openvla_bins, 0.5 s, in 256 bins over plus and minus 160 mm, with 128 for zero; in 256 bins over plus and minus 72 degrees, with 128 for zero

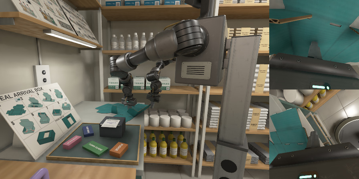R 151 151 1233, -11 88 45, 88 30 -38, 0. L -37 174 1137, 6 87 48, -89 -17 43, 0. Base. Camera 396, 1 -98 -18

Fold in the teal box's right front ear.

128 129 128 128 128 128 1 128 131 129 128 128 128 1 128 128 128
